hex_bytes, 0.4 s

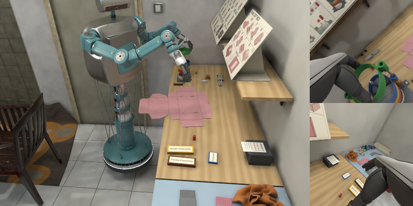R 142 581 1212, 30 95 3, 16 -2 -99, 96, tips 15 -17 120, 21 110 123, 4 111 122. L 214 724 1986, 1 100 0, -99 1 12, 96, tips 15 14 122, 21 -100 126, 4 -99 125. Base. Camera 988, -2 53 85, 100 5 0

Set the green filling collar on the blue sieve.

8008008008008008000008008008008008008008008008008187E883F7E07E97E421A800800800800800800800800800800800800
